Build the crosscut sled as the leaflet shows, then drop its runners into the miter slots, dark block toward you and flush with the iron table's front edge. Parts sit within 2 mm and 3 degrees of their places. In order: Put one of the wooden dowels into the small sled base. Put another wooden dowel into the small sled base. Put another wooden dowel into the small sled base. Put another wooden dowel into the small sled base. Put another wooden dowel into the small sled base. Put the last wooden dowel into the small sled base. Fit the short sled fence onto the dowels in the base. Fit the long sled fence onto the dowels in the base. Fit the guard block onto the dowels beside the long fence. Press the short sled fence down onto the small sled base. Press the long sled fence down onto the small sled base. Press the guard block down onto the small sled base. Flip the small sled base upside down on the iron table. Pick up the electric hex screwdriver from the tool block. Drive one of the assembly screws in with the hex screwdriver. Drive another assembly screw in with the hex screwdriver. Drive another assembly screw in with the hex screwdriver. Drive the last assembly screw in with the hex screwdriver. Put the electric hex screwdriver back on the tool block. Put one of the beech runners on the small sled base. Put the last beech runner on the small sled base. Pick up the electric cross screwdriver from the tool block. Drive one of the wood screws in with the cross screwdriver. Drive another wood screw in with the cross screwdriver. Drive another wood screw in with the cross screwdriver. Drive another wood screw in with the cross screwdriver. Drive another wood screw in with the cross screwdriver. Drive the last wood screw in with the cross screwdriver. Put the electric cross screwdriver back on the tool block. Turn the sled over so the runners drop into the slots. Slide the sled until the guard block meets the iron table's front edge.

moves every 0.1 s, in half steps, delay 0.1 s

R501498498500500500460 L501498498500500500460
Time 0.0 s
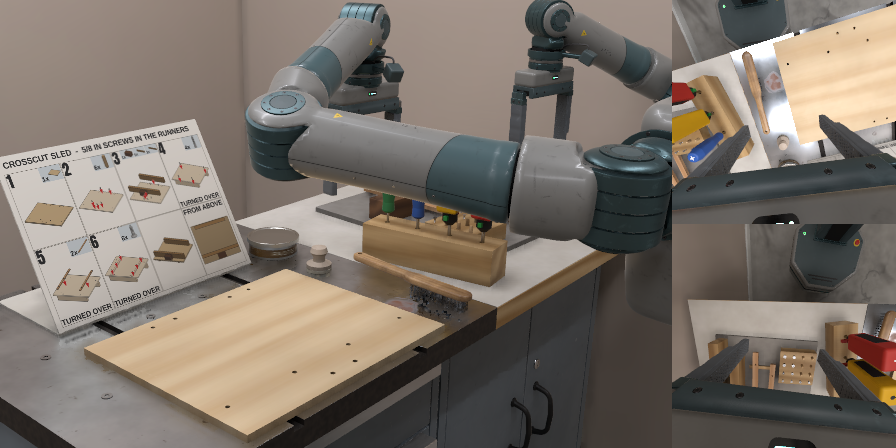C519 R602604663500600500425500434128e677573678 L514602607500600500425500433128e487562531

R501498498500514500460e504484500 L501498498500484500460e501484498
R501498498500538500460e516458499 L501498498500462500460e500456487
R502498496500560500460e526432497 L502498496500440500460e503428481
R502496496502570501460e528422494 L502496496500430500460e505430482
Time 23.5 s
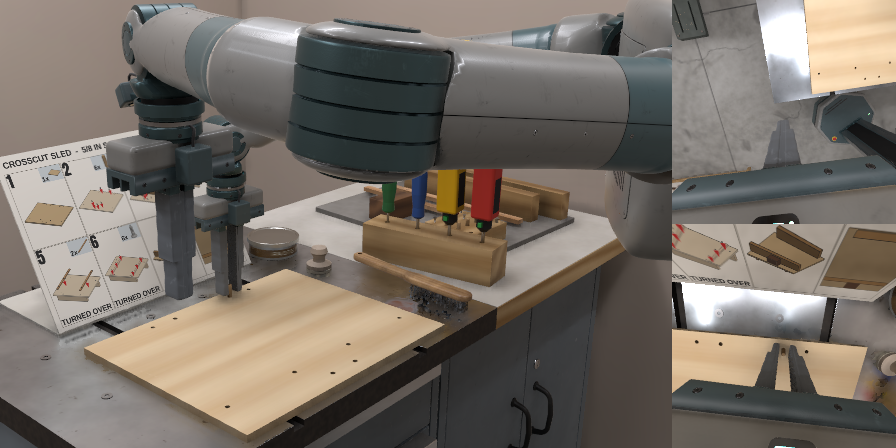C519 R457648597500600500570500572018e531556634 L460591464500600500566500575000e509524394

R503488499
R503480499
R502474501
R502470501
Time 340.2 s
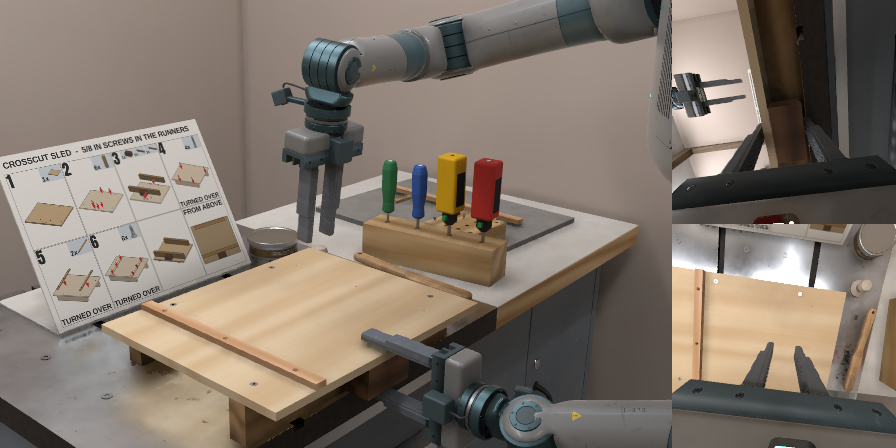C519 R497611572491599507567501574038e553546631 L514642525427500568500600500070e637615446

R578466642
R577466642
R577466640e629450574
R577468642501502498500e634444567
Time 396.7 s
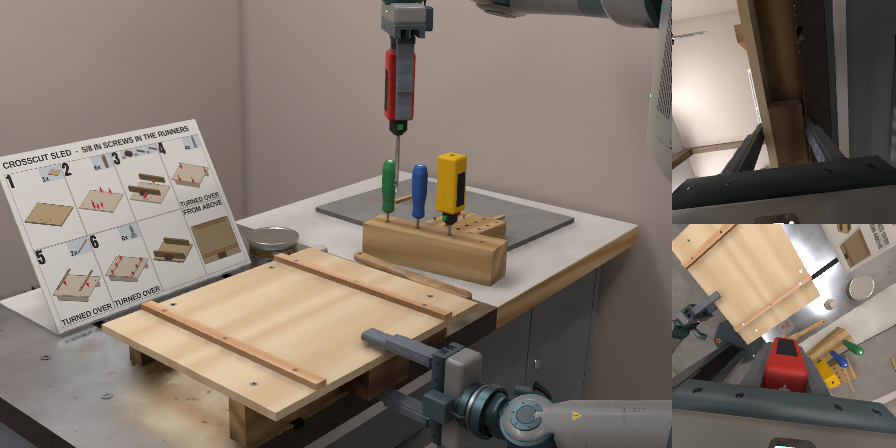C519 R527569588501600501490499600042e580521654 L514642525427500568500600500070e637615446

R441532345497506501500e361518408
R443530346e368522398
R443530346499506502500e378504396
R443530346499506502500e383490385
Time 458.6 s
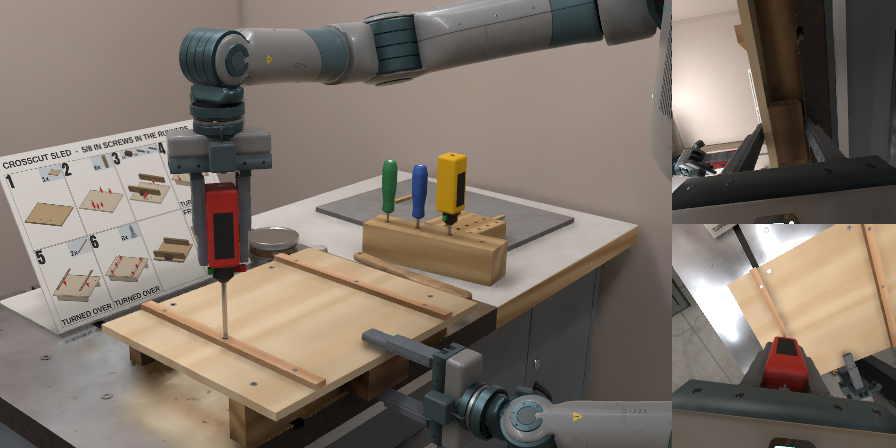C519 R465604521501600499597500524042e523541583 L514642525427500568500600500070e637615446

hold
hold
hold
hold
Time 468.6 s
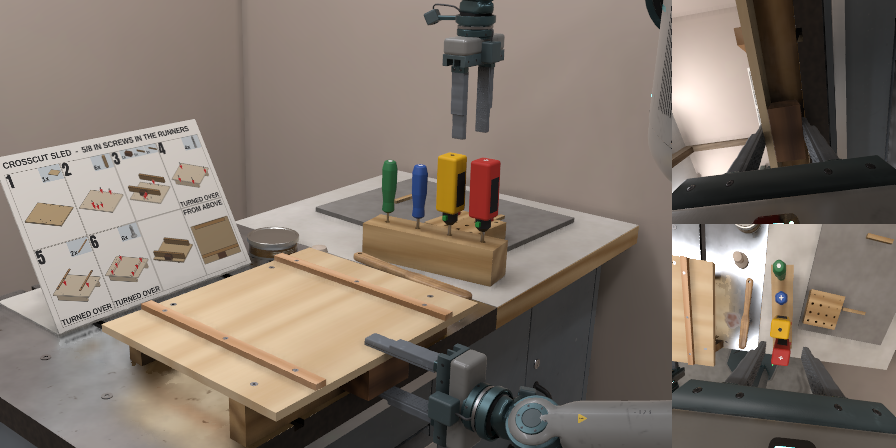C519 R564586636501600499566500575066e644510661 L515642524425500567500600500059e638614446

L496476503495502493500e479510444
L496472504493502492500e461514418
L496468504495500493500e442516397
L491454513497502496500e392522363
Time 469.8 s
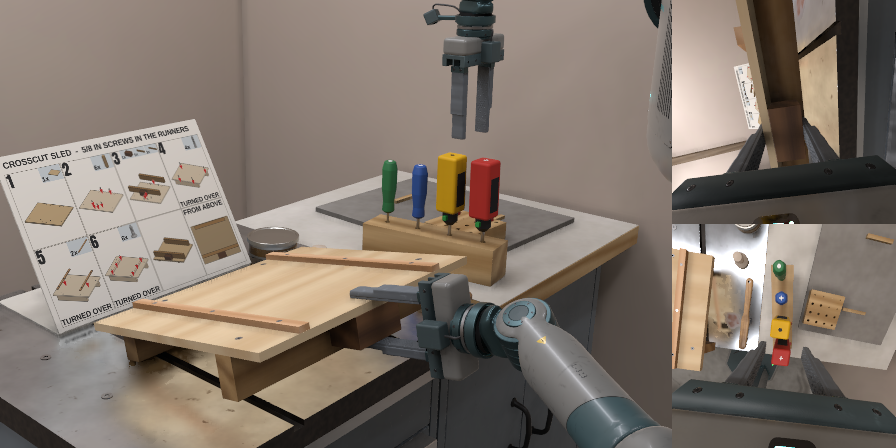C519 R564586636501600499566500575066e644510661 L511625527427523564517597485060e586615403

L462388535473502469500e327474576
L450376546470502462500e306462622
L442376558468502461500e308444659
L433382567466502461500e317422681
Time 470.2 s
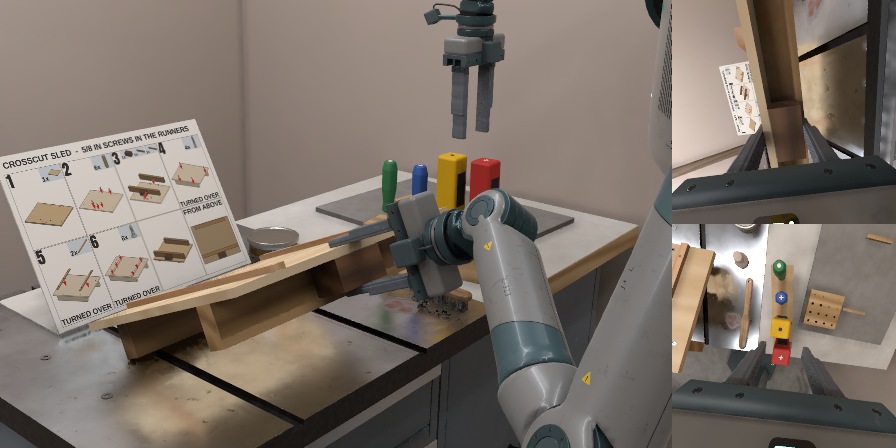C519 R564586636501600499566500575066e644510661 L504607533434547558535588469060e559611413

L426386572466502461500e332398691
L418394578464500460500e353376690
L416402578463500457500e374360683
L419414576463500457500e400352667
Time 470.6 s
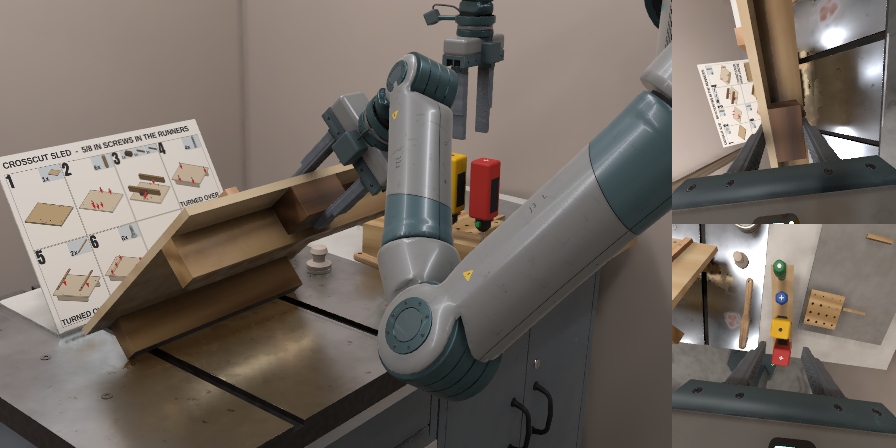C519 R564586636502600499566500575066e644510661 L490589546449573545555568451060e529595445

L428428567463500459500e417344642
L444436554463500459500e423328613
L464440536458500454500e429312592
L483442516455502451500e441304582
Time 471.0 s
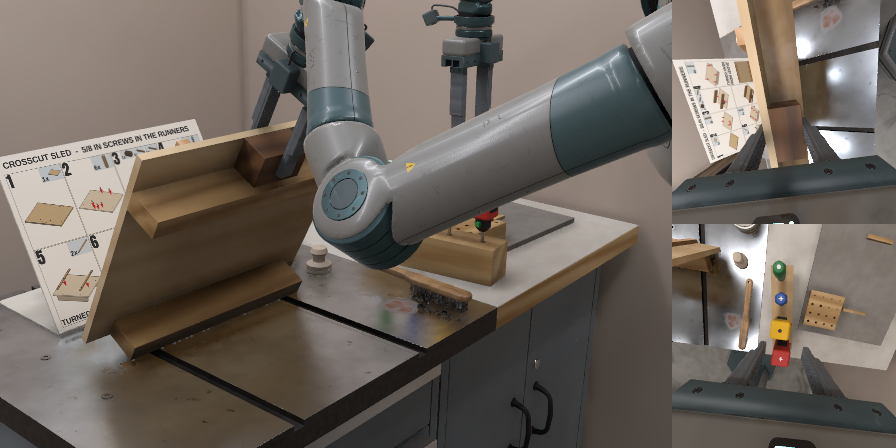C519 R564587637502600499566500575066e645510661 L477577559469591529567543439060e513569470

L503446495455516455500e454316564
L516448481460532464500e467336539
L522452479474552480500e473370509
L518452482489562495500e474390485
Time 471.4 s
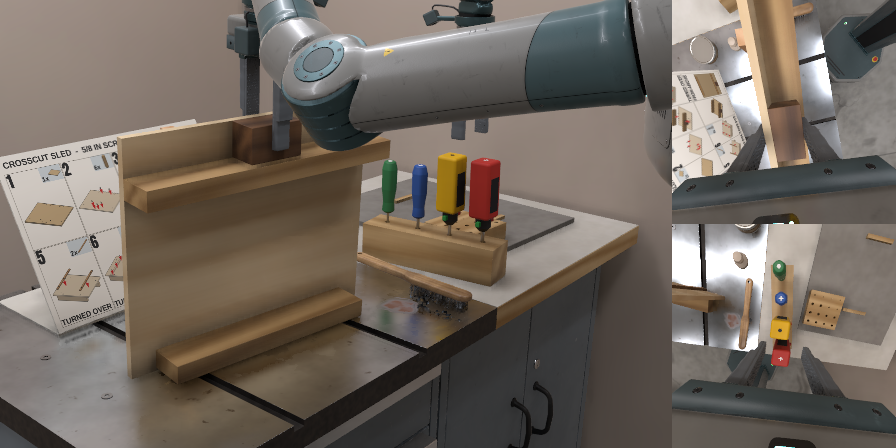C519 R564587637502600499566500575066e645510661 L477572558500600503564502423060e504539481

L517462484498568504500e475406470
L514468485503568504500e478410464
L512474486501568503500e485416472
L511476488502568501500e490436484
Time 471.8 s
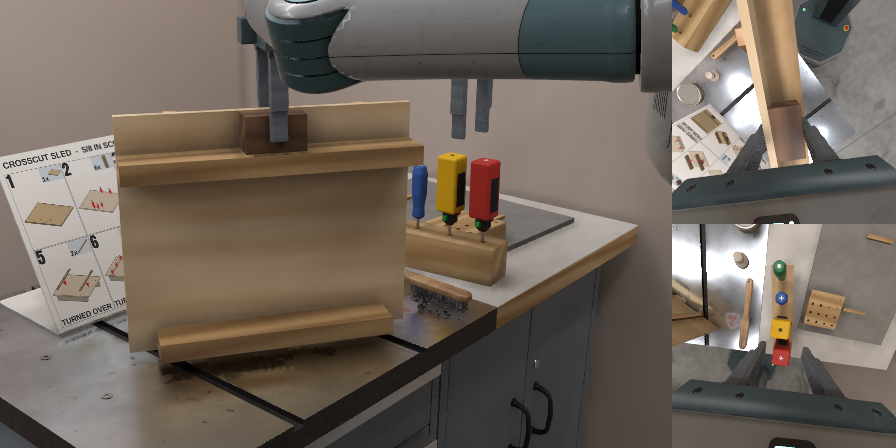C519 R564586636501600499566500575066e645510661 L480569556501600500524499403059e500523476

L509478491501568503500e496460489
L509478491503568504500
L511478492501570503500
L511480492502570501500
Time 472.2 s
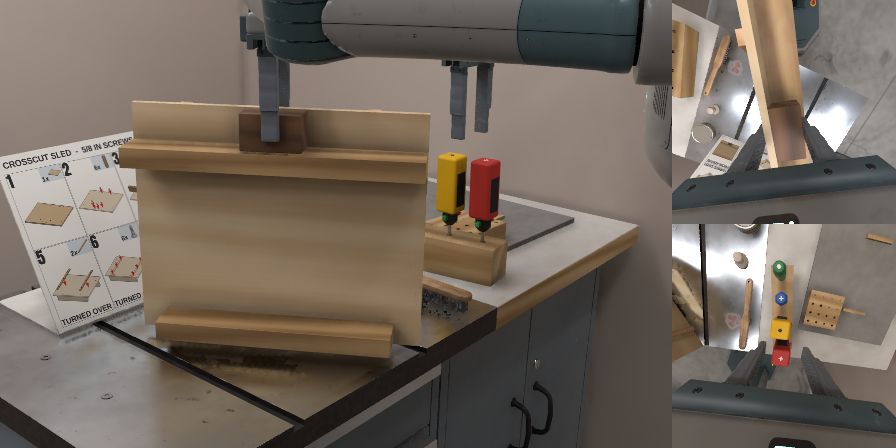C519 R564587637502600499566500575066e645510661 L481568555500600499479499402059e498516472

L510482494501568498500
L507482495501568498500
L506482496502568501500
L504482497502568501500
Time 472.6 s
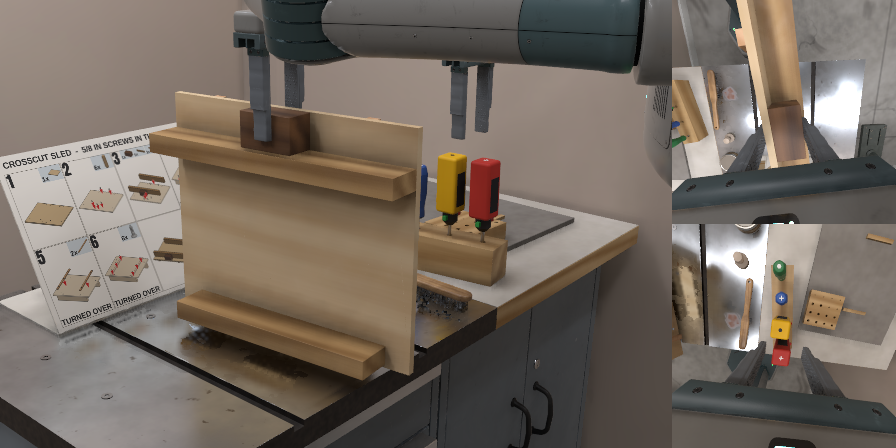C519 R564586636502600499566500575066e645510661 L482568554501600499438500422059e498516472

L503480499502568501500
L500480500501568498500e505482512
L499480502501568498500
L497482505502568501500
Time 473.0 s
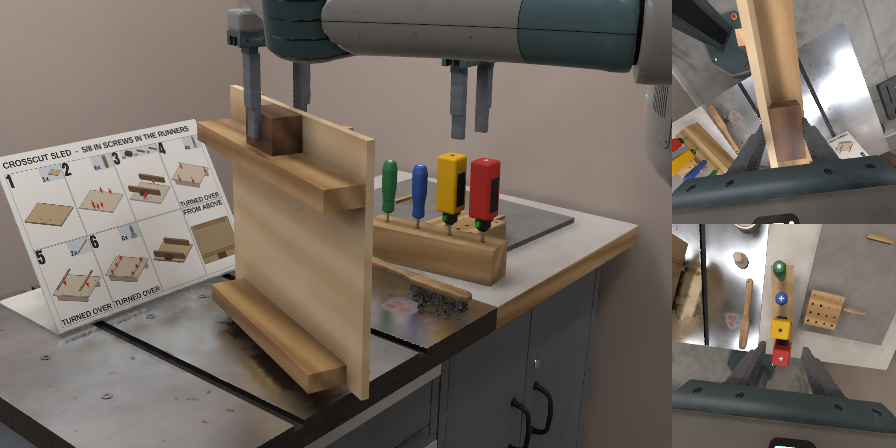C519 R564586636502600499566500575066e645510661 L482568555501600499410500457059e498515472

L494482508502568501500
L491480509502570501500
L490480511501568498500
L487480513500568500500
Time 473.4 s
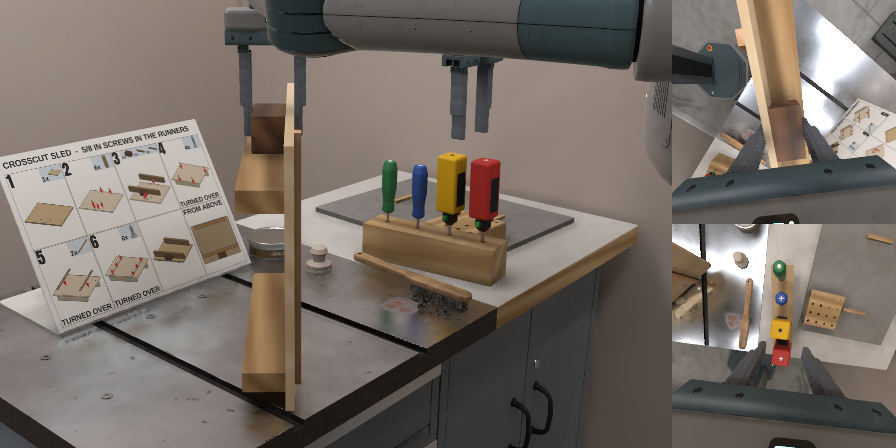C519 R564587636502600499566500575066e645510661 L480568557500600499400500502059e499514474

L482484518503568504500
L476488521503568508500
L471496526508566515500e506490519
Re492510503 L465504529514560521500
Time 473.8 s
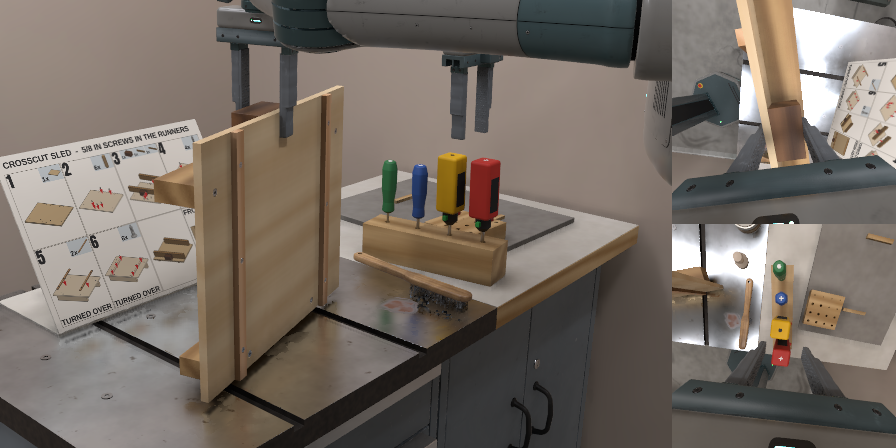C519 R564587636502600499566500575066e645510661 L476569561498600501411497545059e500514477

L462508530521542526500
Re492510503 L464510531522520527500e493530483
L472510524521504524500
L480512521519498521500
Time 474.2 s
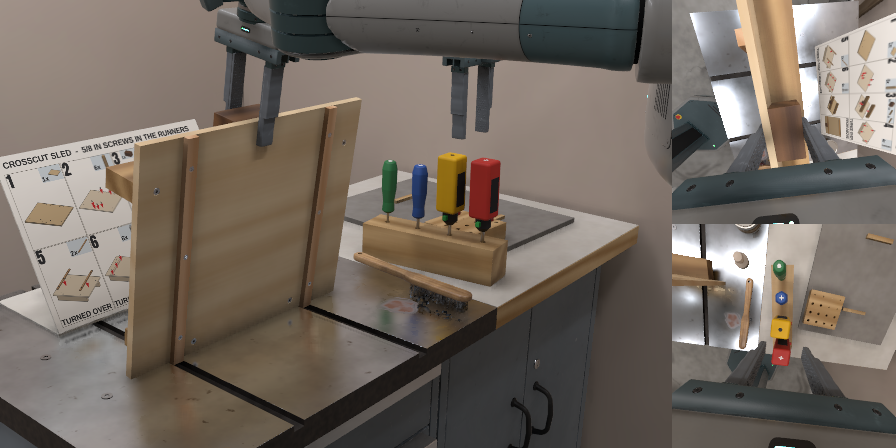C519 R564586636501600499566500575066e645510661 L469572566486598512426482565060e499515475

L487510516514500516500
hold
hold
hold
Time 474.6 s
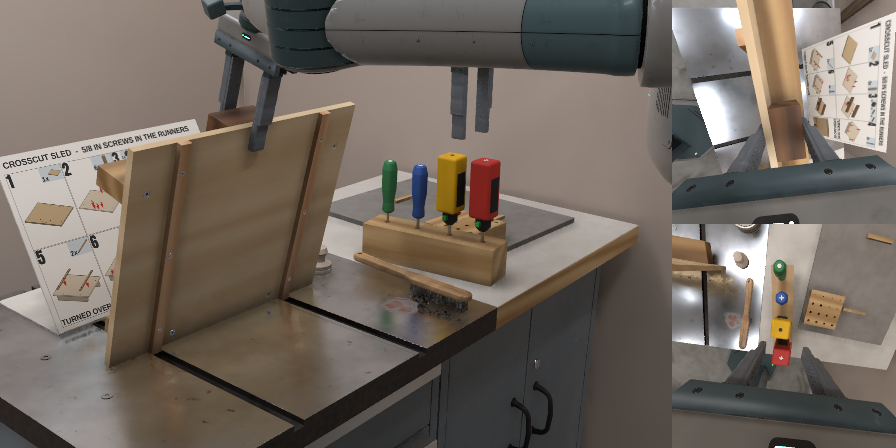C519 R564586636501600499566500575066e645510661 L466573568479596518428472564059e498518473

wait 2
L522508491507498508500
L540512482512498513500
L550516476514498516500
L549518478515500514500
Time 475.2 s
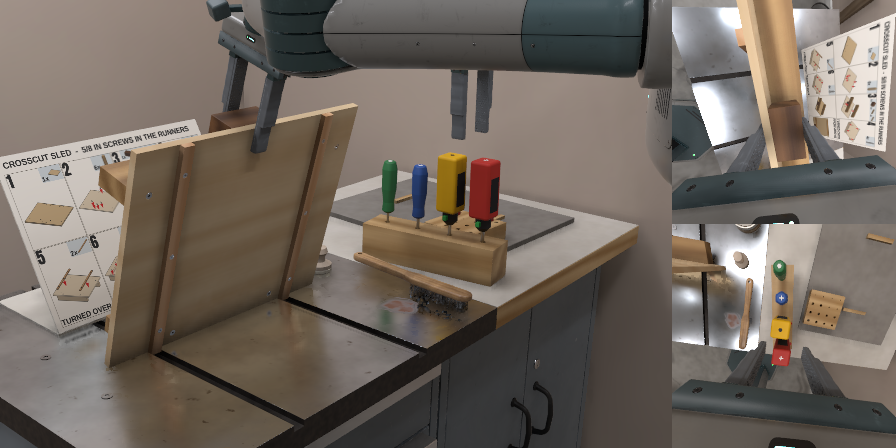C519 R564586636501600499566500575066e645510661 L468574566476595520429469563060e497519469

L546518480513500513500
L541518480513500513500
L536520478513502513500
L533520474513502513500
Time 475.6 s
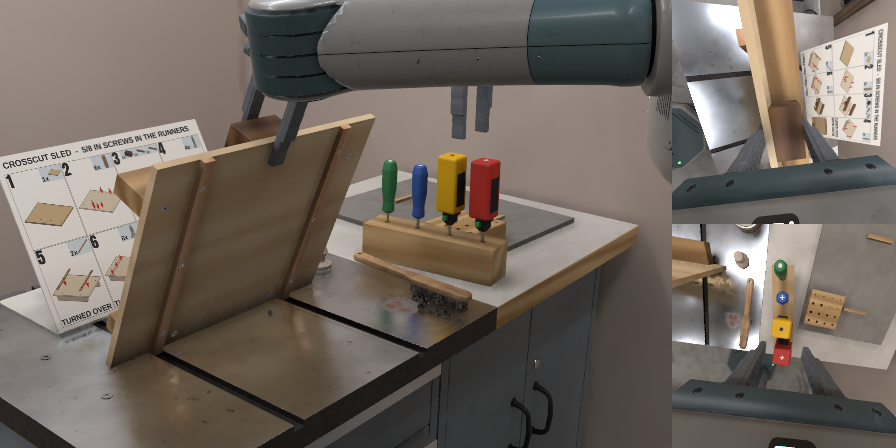C519 R564586636501600499566500575066e645510661 L475576561468591526431459560060e495523459

L528522471513502513500
L527524469513502513500
L525524468513502513500
L526522466511502510500
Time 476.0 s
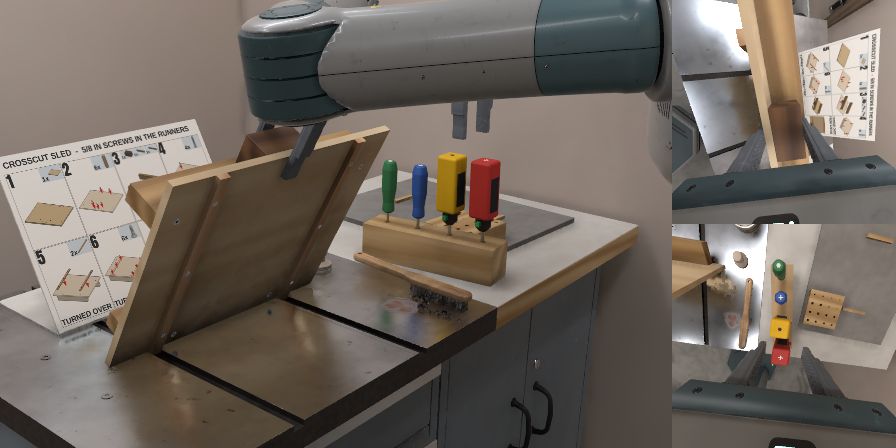C519 R564586636501600499566500575066e645510661 L480579556461586533435449557060e494528451

L531518464510502507500
L535518466510500507500
L537520471509500509500
L540522473509498509500
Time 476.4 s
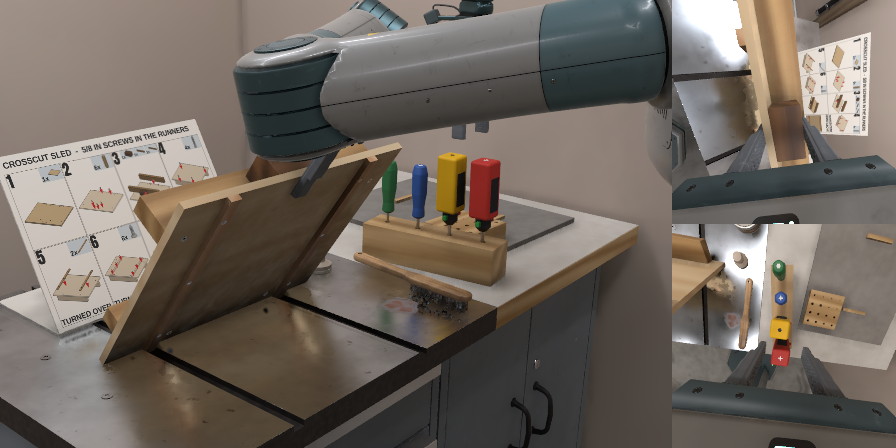C519 R564587637501600499566500575066e645510661 L484584552455580539440440553059e494535443

L548534466513498513500
L558548455518500518500
L565562446522500522500
L566568444523502525500
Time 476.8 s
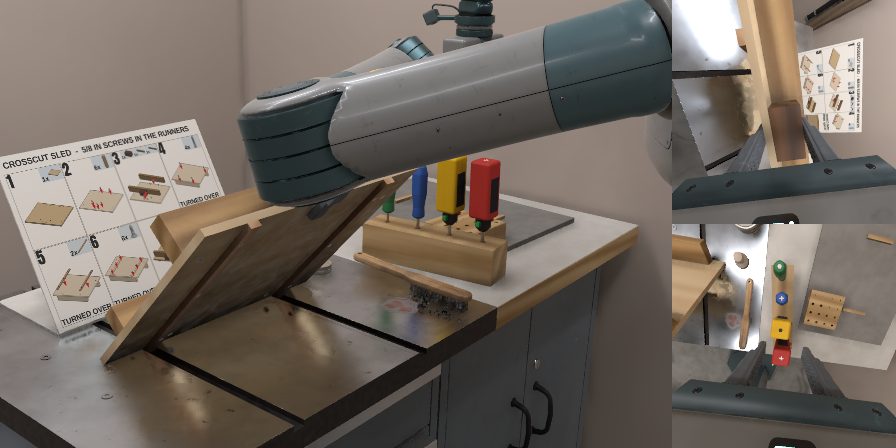C519 R564586636501600499566500575066e645510661 L491590546446571546446430547059e497545436

L565576446523502525500e551608438
L561578450523502525500e560606438
L557582453523502525500e567602438
L553586457523502525500e574596438
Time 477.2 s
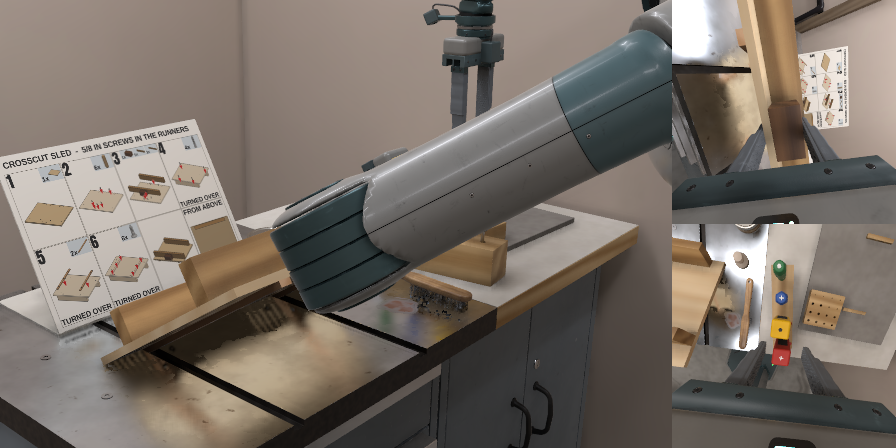C519 R564586636501600499566500575066e645510661 L501604538435552555461415534060e506565425

L547586461523502525500e575588444
L542586465523502525500e574578455
L538584470521500524500e570568468
L533582474521500522500e564560480
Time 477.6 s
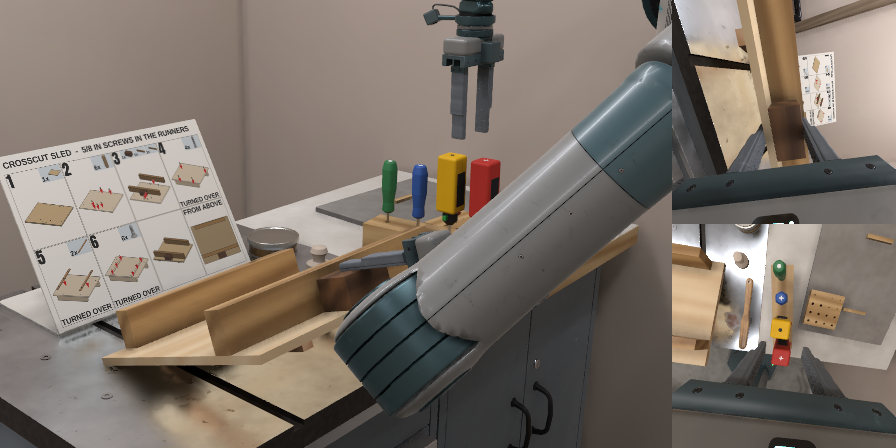C519 R564586636501600499566500575066e645510661 L509620531428531562477405520060e520583415

L527576478519500521500e556552495
L522568482516500517500e547544504
L518556487512500515500e538534510
L513546491510500512500
